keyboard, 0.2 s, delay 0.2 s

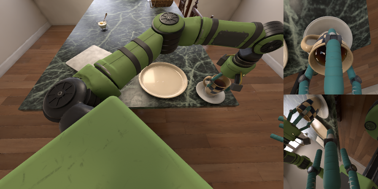R 415 289 58, -41 64 66, 34 77 -54, 52. L 379 373 287, 12 99 7, 98 -13 12, 77. Camera 457, 0 86 52, 100 0 0

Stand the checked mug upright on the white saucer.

L> z25
